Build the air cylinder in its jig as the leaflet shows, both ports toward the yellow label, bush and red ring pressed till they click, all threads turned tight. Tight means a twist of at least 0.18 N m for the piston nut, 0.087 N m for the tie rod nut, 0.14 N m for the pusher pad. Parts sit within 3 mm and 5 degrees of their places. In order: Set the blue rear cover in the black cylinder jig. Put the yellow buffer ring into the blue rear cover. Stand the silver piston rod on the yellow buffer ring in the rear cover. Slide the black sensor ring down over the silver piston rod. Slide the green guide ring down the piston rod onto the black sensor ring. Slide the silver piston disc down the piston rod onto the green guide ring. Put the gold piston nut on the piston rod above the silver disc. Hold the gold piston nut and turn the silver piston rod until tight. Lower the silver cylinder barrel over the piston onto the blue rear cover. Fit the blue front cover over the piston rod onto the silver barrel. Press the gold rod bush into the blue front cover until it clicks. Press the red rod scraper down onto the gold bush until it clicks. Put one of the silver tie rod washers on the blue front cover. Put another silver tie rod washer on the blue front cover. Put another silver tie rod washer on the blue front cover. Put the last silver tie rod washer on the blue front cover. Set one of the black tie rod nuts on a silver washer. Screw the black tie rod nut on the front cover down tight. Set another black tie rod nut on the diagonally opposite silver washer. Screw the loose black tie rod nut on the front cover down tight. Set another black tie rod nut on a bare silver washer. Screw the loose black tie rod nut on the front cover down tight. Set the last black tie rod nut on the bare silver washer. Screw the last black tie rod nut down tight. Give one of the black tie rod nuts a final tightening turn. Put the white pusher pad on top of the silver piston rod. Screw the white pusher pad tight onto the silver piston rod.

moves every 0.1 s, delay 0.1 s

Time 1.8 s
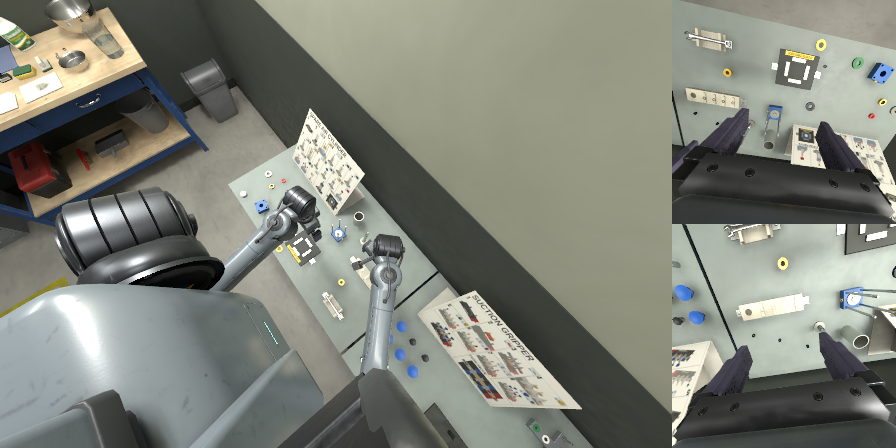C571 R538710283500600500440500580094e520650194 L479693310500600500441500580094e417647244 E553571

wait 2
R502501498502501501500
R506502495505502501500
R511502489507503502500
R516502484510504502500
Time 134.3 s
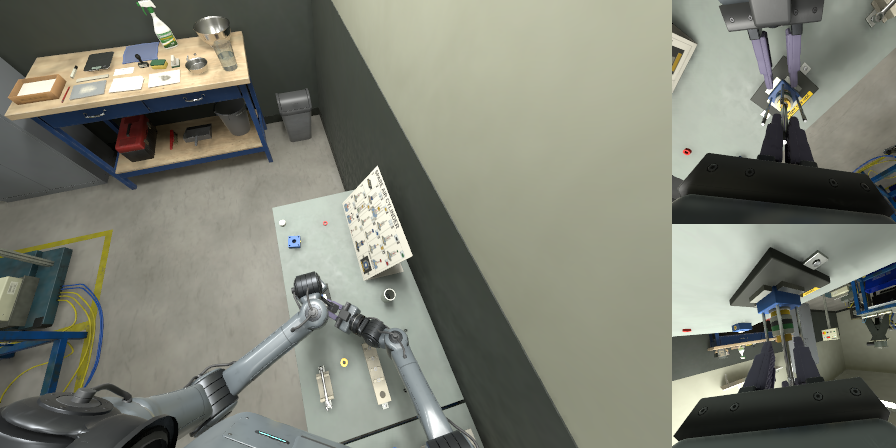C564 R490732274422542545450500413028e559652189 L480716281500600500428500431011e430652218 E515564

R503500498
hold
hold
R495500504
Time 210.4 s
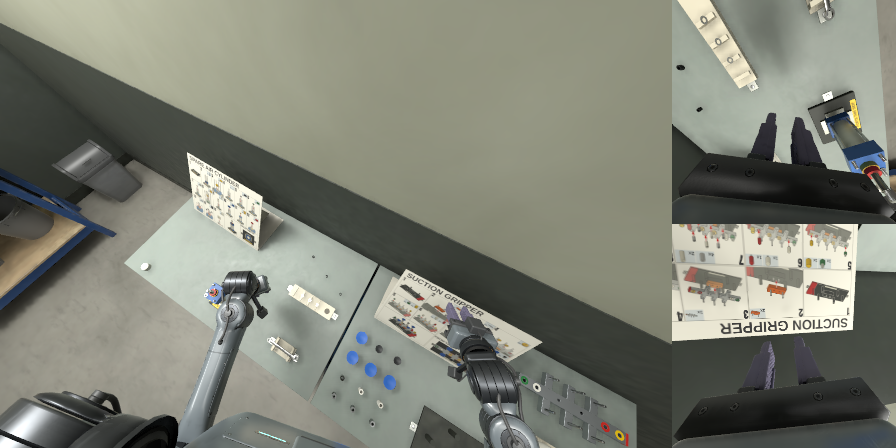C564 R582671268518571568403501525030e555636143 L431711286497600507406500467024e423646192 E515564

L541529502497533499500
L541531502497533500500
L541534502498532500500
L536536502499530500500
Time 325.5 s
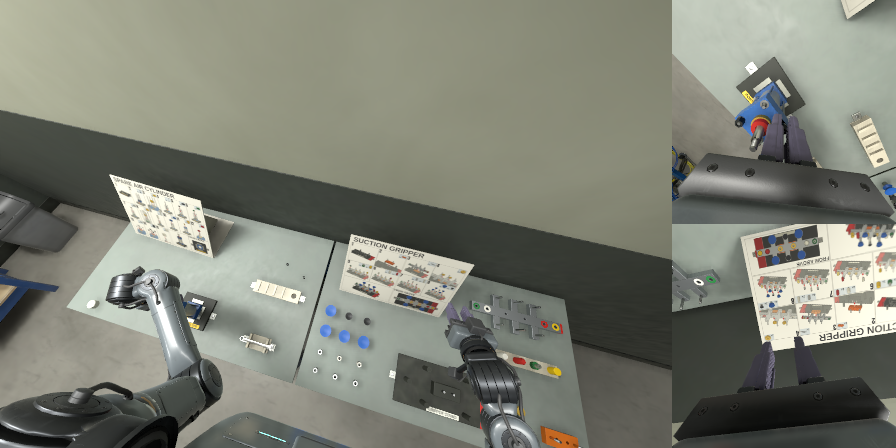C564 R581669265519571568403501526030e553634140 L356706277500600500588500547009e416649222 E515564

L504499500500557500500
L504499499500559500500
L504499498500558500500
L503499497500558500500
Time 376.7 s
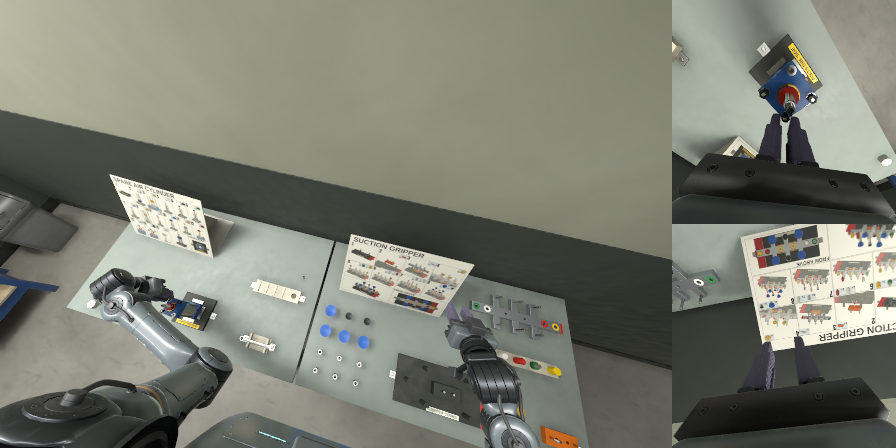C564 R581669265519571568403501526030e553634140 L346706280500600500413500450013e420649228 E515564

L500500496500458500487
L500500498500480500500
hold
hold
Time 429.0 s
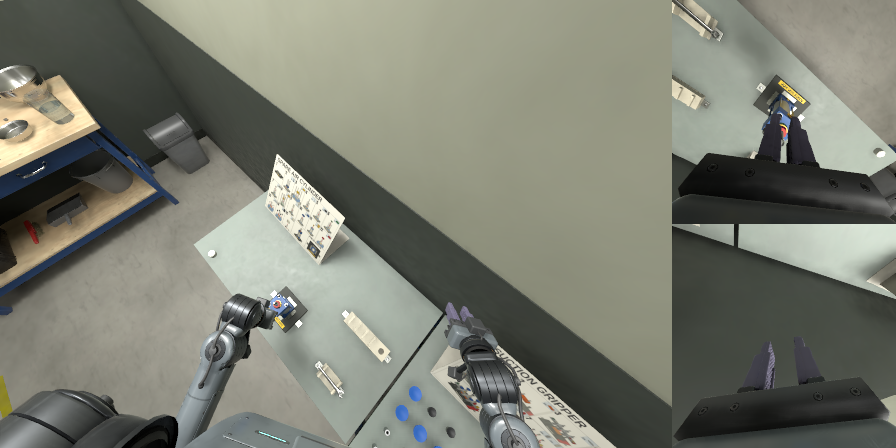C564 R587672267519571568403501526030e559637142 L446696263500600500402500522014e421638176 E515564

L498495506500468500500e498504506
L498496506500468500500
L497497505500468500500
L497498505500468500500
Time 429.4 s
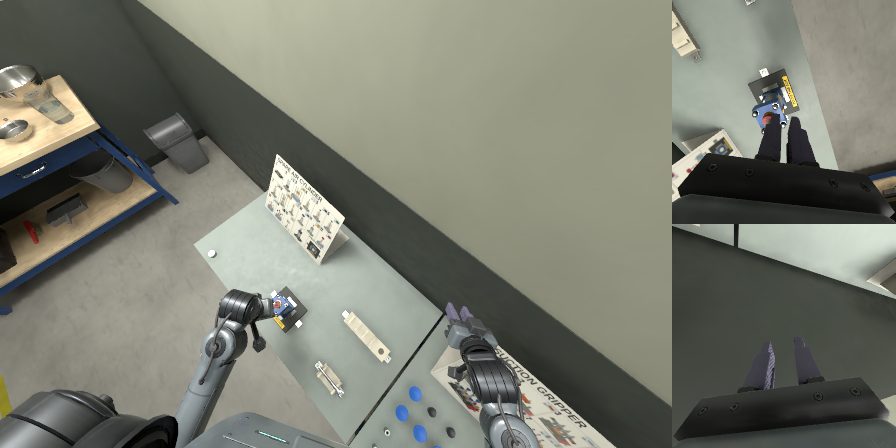C564 R587672267519571568403501526030e559637142 L445693265500600500404500473014e420639178 E515564

L497498505500468500500
L497498505500468500500
L497499505500468500500
L497499505500468500500
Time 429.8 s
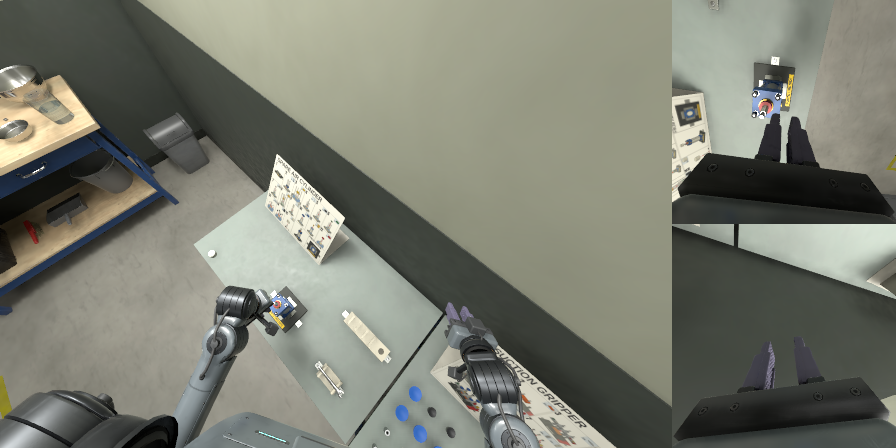C564 R587672267519571568403501526030e559637142 L443692267500600500428500430014e417640181 E515564

L497499505500468500500
L497500505500468500500
L497501505500468500500
L497501505500468500500
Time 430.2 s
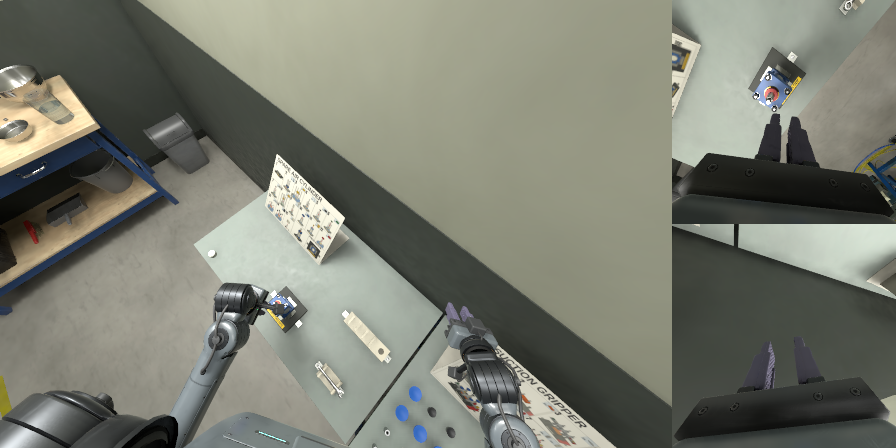C564 R587672267519571568403501526030e559637142 L442692270500600500470500405014e415641184 E515564

L498502505500468500500
L497503505500468500500
L497505505500469500500
L498508505500471500500
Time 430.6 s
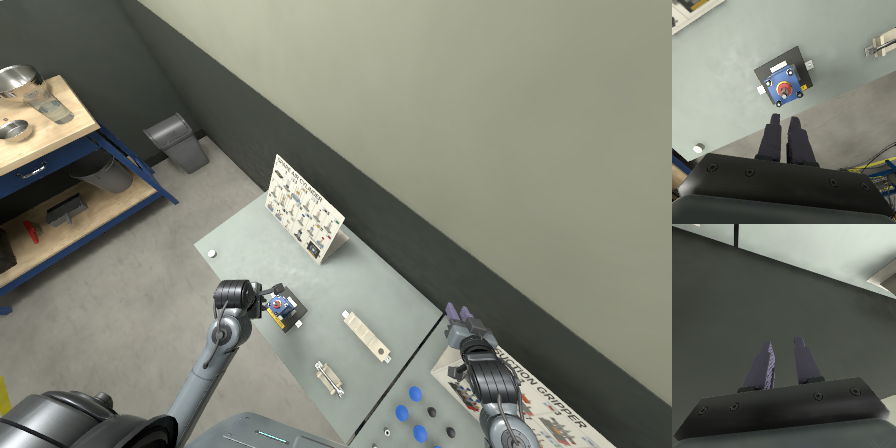C564 R587672267519571568403501526030e559637142 L441693272500600500519500402014e413643187 E515564

L499516503500479500500
L499523502500489500500
L500525500
L500521500500499500500
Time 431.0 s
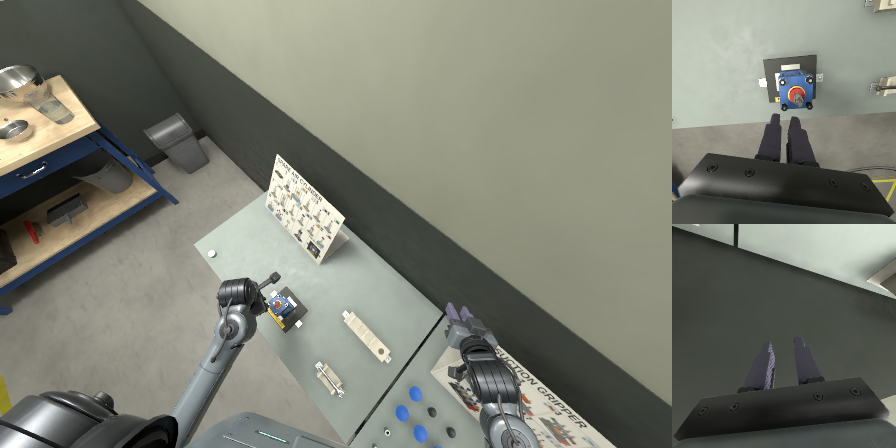C564 R587672267519571568403501526030e559637142 L440700273500600500549500413014e416644188 E515564

L499512500
hold
hold
hold
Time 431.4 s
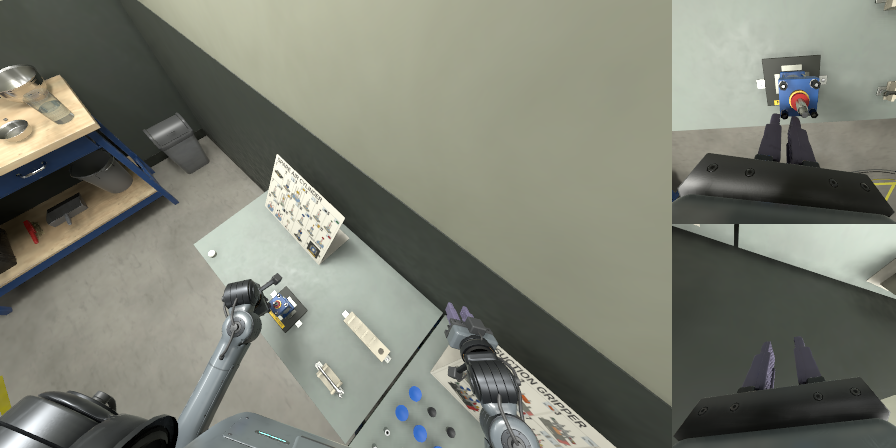C564 R587672267519571568403501526030e559637142 L440705273500600500550500414014e420644188 E515564

L501504500
L501507500
L501508500
L500506501
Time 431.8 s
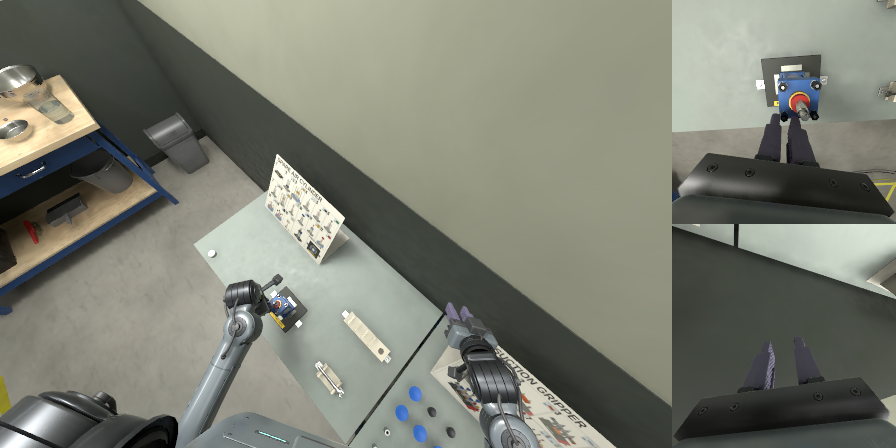C564 R587672267519571568403501526030e559637142 L440707273500600500550500413014e421644187 E515564

L499503501
hold
hold
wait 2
L500500500500500501486
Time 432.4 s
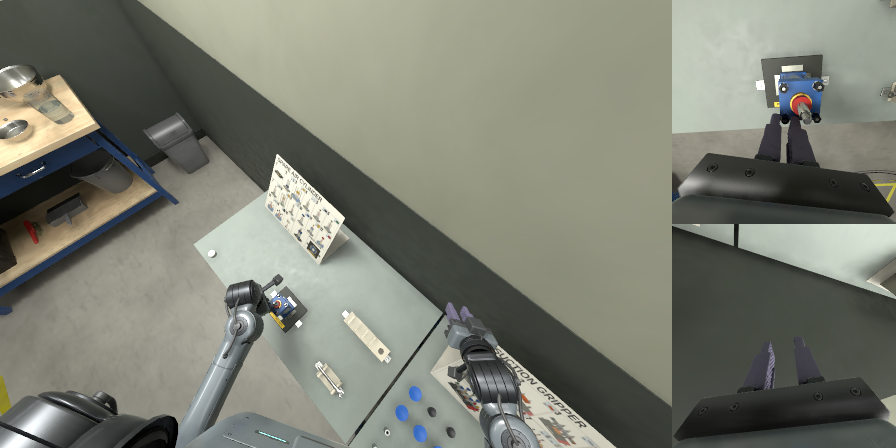C564 R587672267519571568403501526030e559637142 L440709274500600500550500413014e423645187 E515564

hold
L500500500
hold
hold
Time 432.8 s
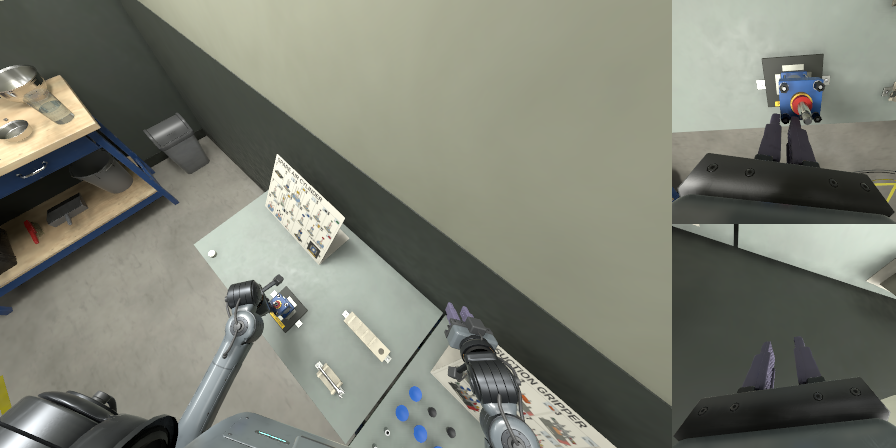C564 R587672267519571568403501526030e559637142 L440709274499600500550500413011e421645188 E515564

hold
hold
hold
L500500501500514500500
L500500501500527500500
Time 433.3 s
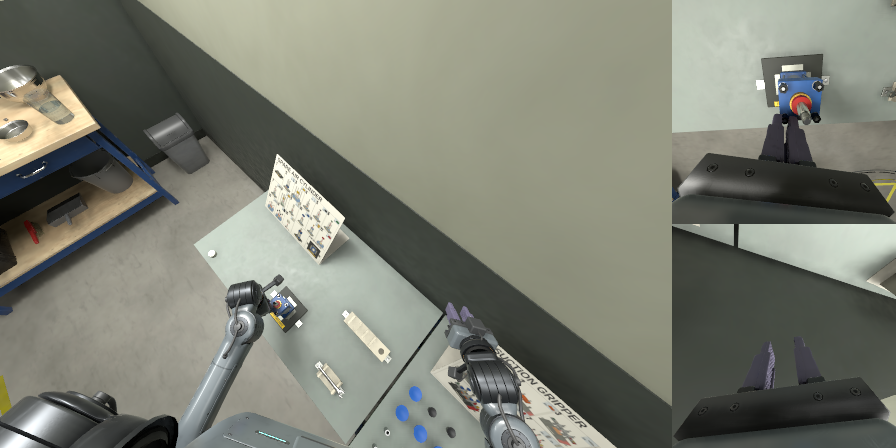C564 R587672267519571568403501526030e559637142 L440709273499600500550500413009e421645188 E515564

L500500502500532500500
L500500502500532499500
L500500502500532499500
L500500502500530500500
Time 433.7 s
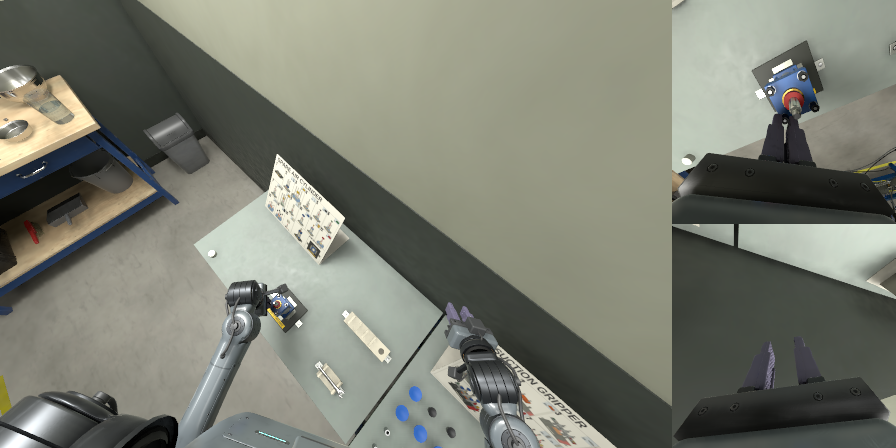C564 R587672267519571568403501526030e559637142 L440709274500600500508500400009e424644187 E515564

L500500501500519500500
L500500500500507500500
hold
hold
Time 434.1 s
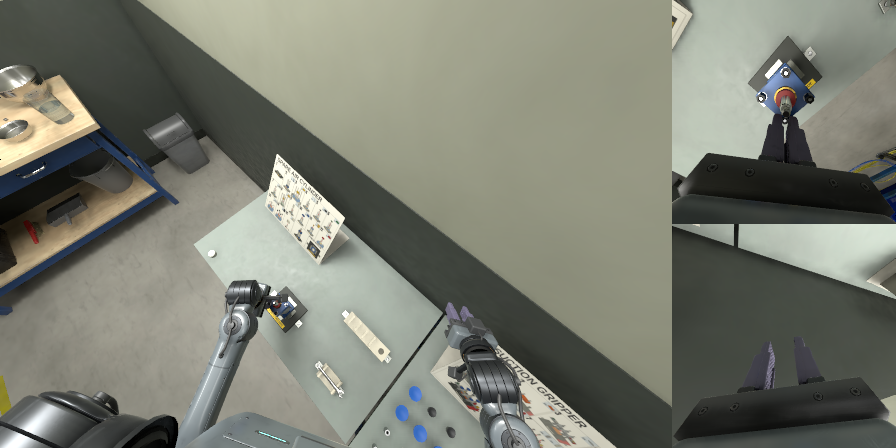C564 R587672267519571568403501526030e559637142 L440709275500600500480500402009e425644186 E515564

L500500501500512500500
L501500501500523500500
L501500501500527500500
L501500501500528500500
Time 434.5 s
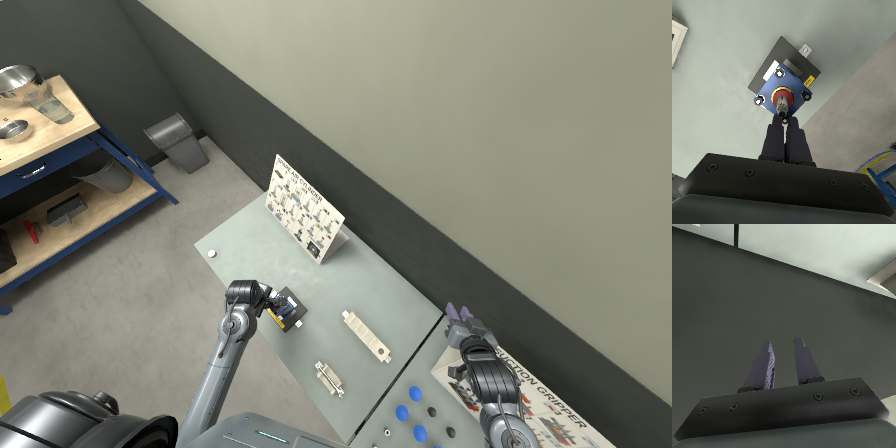C564 R587672267519571568403501526030e559637142 L440709275500600500464500407009e426644186 E515564

L501500501500528500500
L500500501500526500500
L500500501500516500500
L500500500
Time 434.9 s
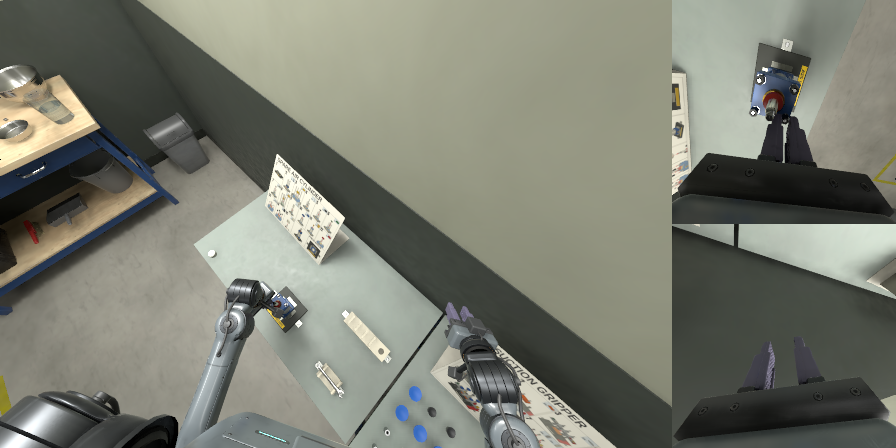C564 R587672267519571568403501526030e559637142 L440709275500600500431500428010e428645186 E515564

hold
hold
L500500500500501500510
L500500500500501500504
L499497500500500500500
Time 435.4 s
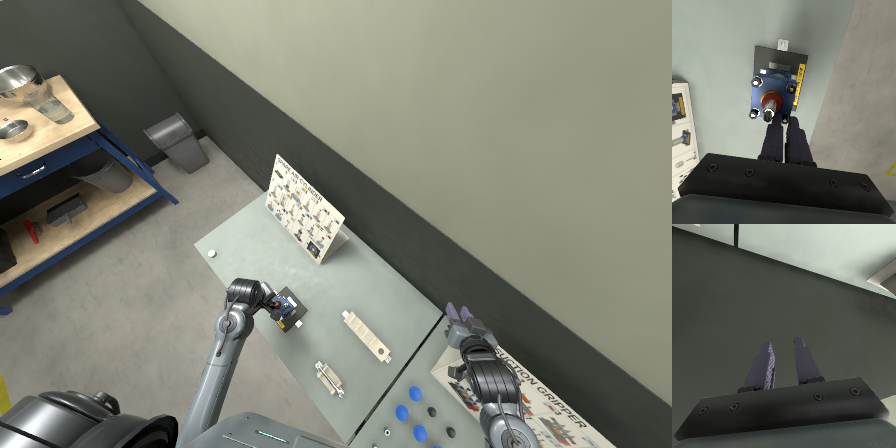C564 R587672267519571568403501526030e559637142 L440709275500600500427500431010e428645186 E515564

L496491500
L491486500
L486487500e515499497
L482489507501501502540
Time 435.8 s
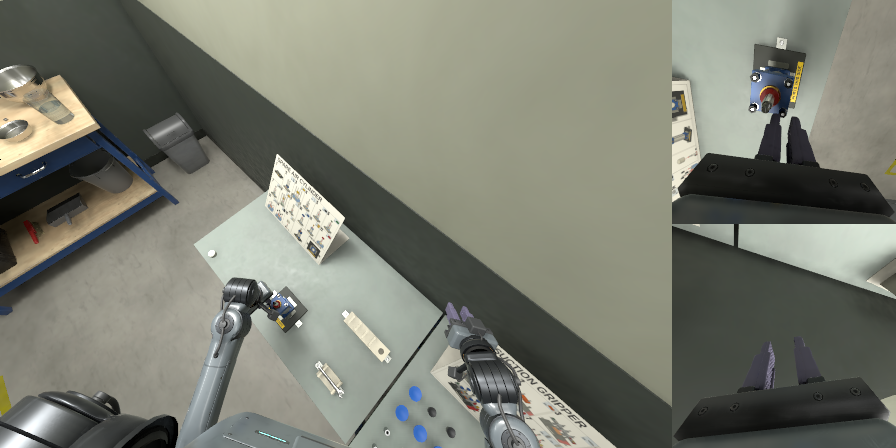C564 R587672267519571568403501526030e559637142 L438705275500600500427500431014e429644185 E515564

L480489518504502504540
L475490530507502506540
L470493538507503506540
L466495543505504505540
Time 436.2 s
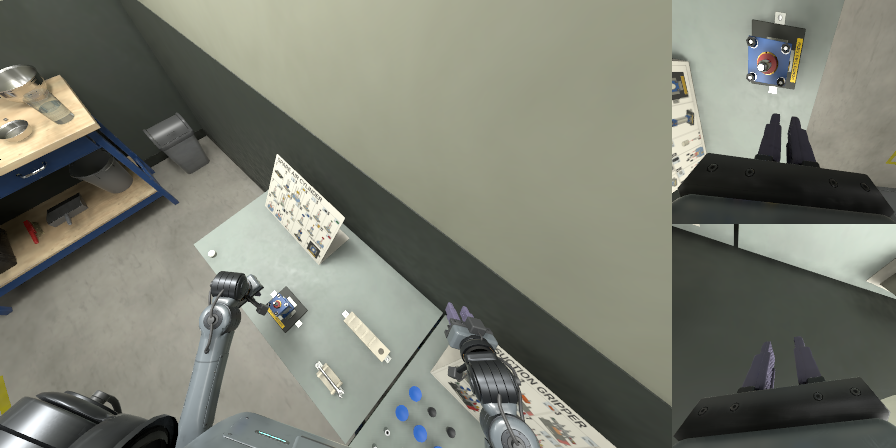C564 R587672267519571568403501526030e559637142 L429701283495600506426500433014e428646189 E515564

L467497544503504503527
L467499544502504502500
L467500543501504501500
L466501543500504500500
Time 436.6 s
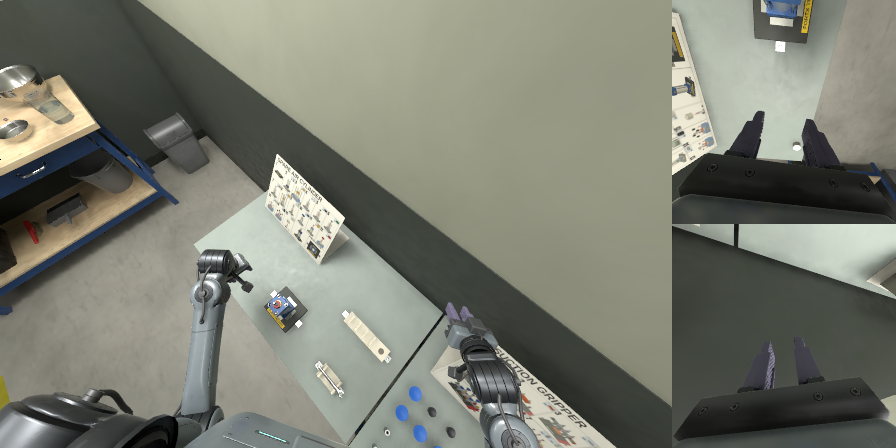C564 R587672267519571568403501526030e559637142 L415700302490599512422500438055e429651206 E515564

L467501543500504500500
L467502543499504499500
L467503542498504499500
L467504542498503499500
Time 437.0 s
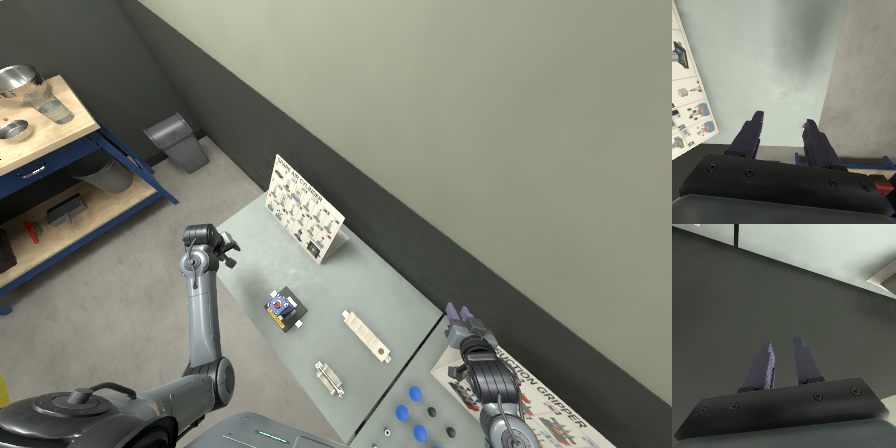C564 R587672267519571568403501526030e559637142 L400700321492599511418500443056e429653228 E515564

L467505542497503498500
L468506541496504497500
L470508540494504497500
L475510532495503497500
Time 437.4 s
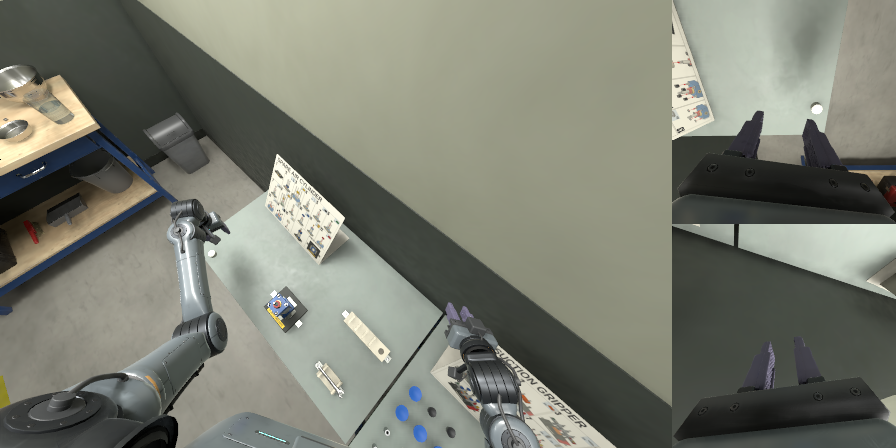C564 R587672267519571568403501526030e559637142 L386703340497600506415500448056e420647252 E515564

L482510522497502498500
L490509511498501499500
L496505504
hold
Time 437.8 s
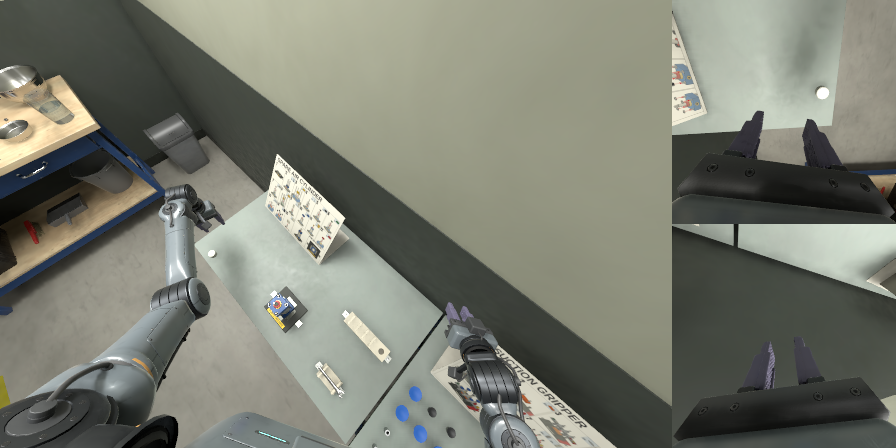C564 R587672267519571568403501526030e559637142 L378707350500600500413500450056e411637268 E515564

hold
hold
hold
B499500500
B492504500
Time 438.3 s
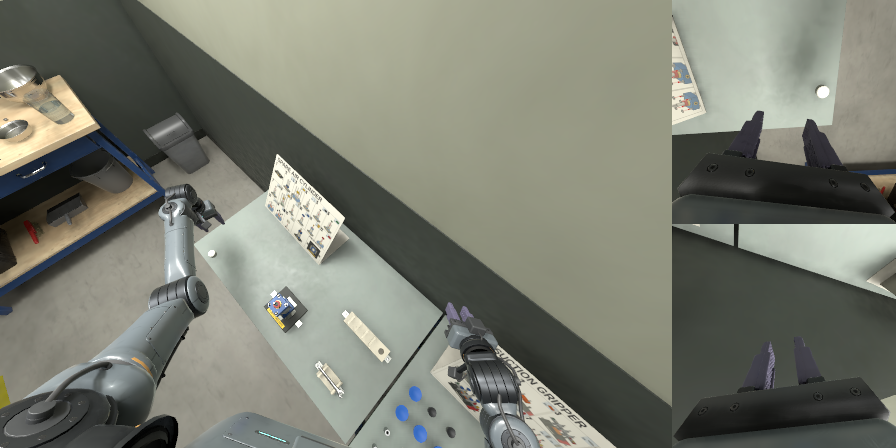C564 R587672267519571568403501526030e559637142 L377707350500600500413500450056e411637268 E515564

B479512499
B466520499
B460524500
B461523500
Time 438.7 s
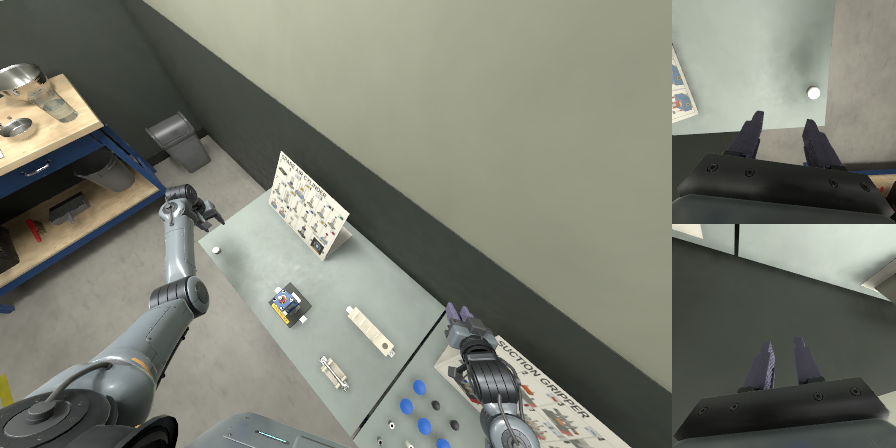C564 R581672266518571568403501525030e554638140 L371707348500600500414500450056e406637266 E515564

B469518499
B483511499
hold
hold
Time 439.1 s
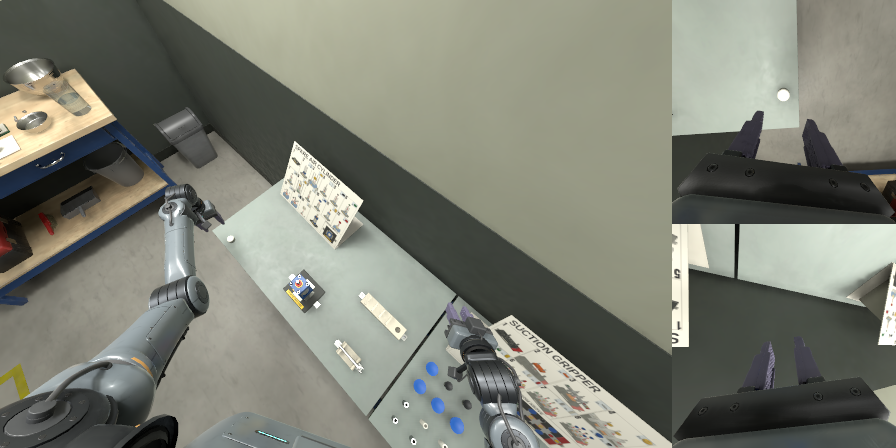C564 R586670265518571568403500525030e559635140 L375705346500600500414500449056e410634265 E515564

hold
hold
hold
hold
